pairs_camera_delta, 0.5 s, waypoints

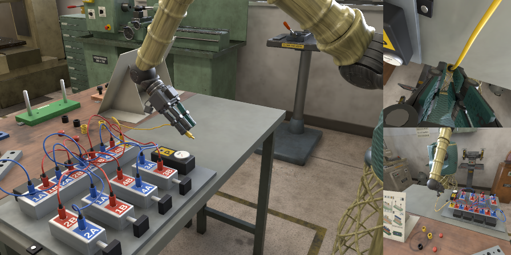R -19 -6 1089, 63 78 -4, 50 -36 78, 14. Camera 548, -1 -91 -42

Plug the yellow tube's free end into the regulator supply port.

position x=+0 y=-26 z=-31 rotation rx=+11.8 ry=-15.2 rz=+17.9 grip=-14
